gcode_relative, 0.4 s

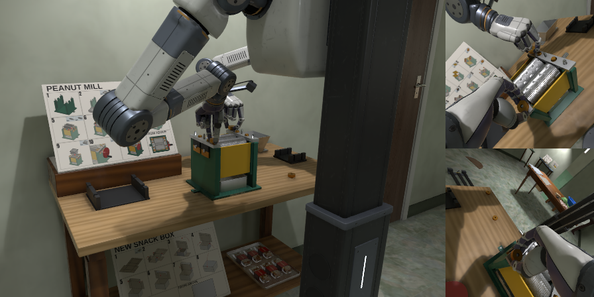R 479 -83 978, 1 0 -100, -90 -43 0, 21, tips 14 27 124, 24 63 125, 6 62 125, -10 40 62, -21 39 56. L 355 70 979, 0 0 -100, -96 28 0, 20, tips 15 -28 124, 24 -64 126, 6 -63 125, -9 -40 61, -21 -40 55. Base. Camera -586 644 1261, 81 -52 -28, -54 -84 1

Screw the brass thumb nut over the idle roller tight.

T1 G91 G1 X0.7 Y-0.8 Z-0.2 A0.0 B0.6 C-47.4 S5.3
T1 M100 (thumb) 0.4 5.0 -2.2
T1 M100 (index) -0.6 -3.3 -0.8
T1 M100 (middle) -0.7 -1.2 -0.1
T1 M100 (ring) 0.1 0.0 -2.6
T1 M100 (little) -0.4 -0.2 -1.6
T2 G91 G1 X-1.0 Y0.4 Z0.4 A0.2 B0.0 C-45.6 S5.0
T2 M100 (thumb) 0.0 -5.2 -1.9
T2 M100 (index) -0.6 2.5 -1.8
T2 M100 (middle) -0.4 1.7 -1.4
T2 M100 (ring) 0.1 -0.9 -4.0
T2 M100 (little) -0.7 -0.5 -2.6
